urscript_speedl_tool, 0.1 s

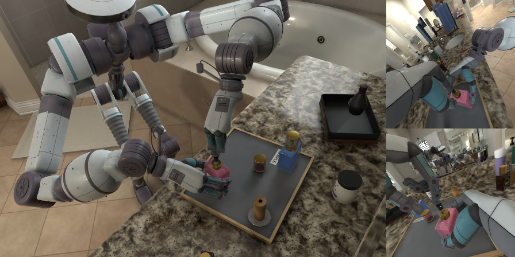R -8 749 569, 65 61 46, 58 0 -82, 67, tips 21 13 153, 30 100 154, 5 101 154. L 6 653 593, -1 100 -3, 30 4 95, 10, tips 21 -35 154, 23 -79 155, 9 -54 91. Camera 809, -7 69 72, 99 10 0

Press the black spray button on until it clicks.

speedl(in_tool([0.000, 0.000, 0.000, 0.00, 0.00, 0.00]), a=5) # right
rq_move(144) # right
set_thumb([0.000, 0.000, 0.000]) # right
set_index([0.000, 0.000, 0.000]) # right
set_middle([0.000, 0.000, 0.000]) # right
speedl(in_tool([0.002, 0.003, 0.036, 0.00, 0.00, 0.00]), a=5) # left
rq_move(232) # left
set_thumb([-0.005, -0.011, -0.010]) # left
set_index([0.000, 0.000, 0.000]) # left
set_middle([0.000, 0.000, 0.000]) # left
